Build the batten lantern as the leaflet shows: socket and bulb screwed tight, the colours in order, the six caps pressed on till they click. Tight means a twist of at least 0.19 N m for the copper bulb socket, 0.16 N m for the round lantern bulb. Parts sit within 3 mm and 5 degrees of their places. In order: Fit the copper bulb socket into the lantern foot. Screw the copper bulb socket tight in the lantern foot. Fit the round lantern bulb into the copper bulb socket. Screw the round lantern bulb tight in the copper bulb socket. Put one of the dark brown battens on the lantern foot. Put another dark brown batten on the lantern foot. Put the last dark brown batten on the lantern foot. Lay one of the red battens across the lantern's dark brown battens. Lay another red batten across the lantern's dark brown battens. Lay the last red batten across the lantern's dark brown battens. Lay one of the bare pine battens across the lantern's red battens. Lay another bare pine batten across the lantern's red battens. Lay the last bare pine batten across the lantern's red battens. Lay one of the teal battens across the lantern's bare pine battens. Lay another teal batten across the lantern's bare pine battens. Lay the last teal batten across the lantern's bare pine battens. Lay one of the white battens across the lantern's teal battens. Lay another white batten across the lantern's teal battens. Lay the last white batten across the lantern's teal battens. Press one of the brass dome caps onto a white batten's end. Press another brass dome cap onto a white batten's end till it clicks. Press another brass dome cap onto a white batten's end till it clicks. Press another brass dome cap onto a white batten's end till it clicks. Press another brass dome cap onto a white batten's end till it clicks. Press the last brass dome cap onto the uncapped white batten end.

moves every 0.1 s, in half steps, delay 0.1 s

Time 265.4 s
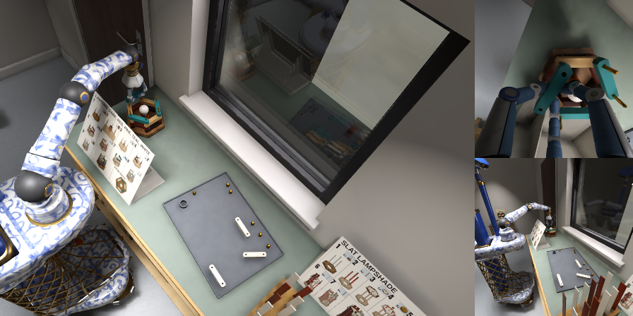C557 R426823526500600500570500429023t500479647i516510646m484511645e391745454

R498542499
R498522499
R500508500
hold
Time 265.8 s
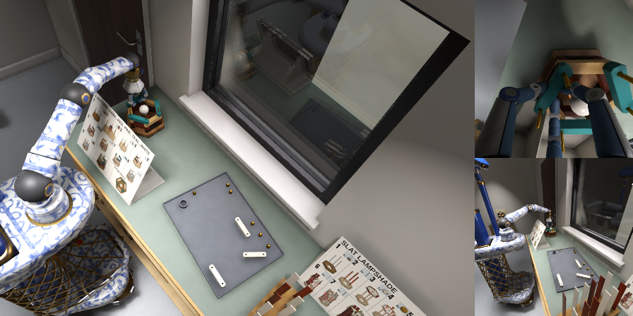C557 R426830526500600500570500429023t500479647i516510646m484511645e391748455

hold
Rt500506498i500496500m500497500
Rt500502499i500499500m500499500
Rt500499500i501500500m499500500
Rt500499500i502500500m499500500
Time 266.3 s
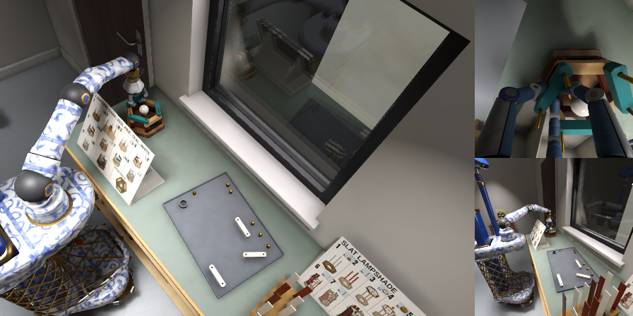C557 R426830526500600500570500429025t500478647i515511646m484511646e391748455

Rt500498500i503501500m498501500
Rt500498500i503501500m497501500
Rt500494500i506503500m494503500
Rt500494499i508503500m491503500
Rt500495500m493502501
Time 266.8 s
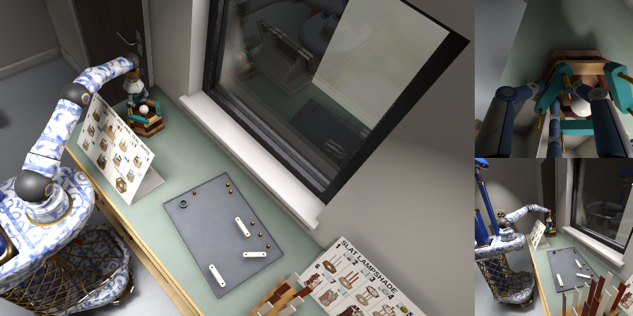C557 R426830526500600500570500429034t500473647i520513646m480514646e391749455

Ri504501501m496501501
R500494500
R500474500
R501450496
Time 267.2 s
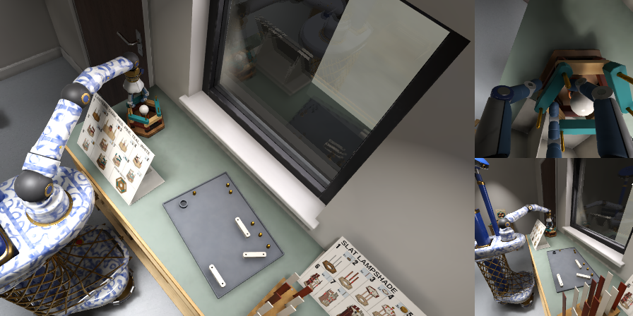C557 R426829526500600500570500429044t500470647i526515647m474515647e391748455

R507424487500502500500
R519414474500504500500
R543442445500508500500
R565480416499514502500
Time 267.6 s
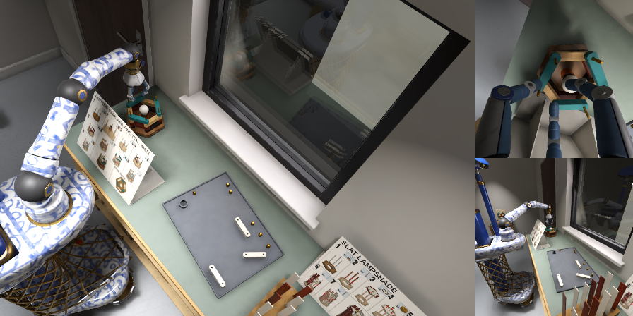C557 R429813522501600501569500427044t500470647i526515647m474515647e391740451

R578500400499516502500
R580504399498516499500
R580508399498516499500
R580510399498516499500
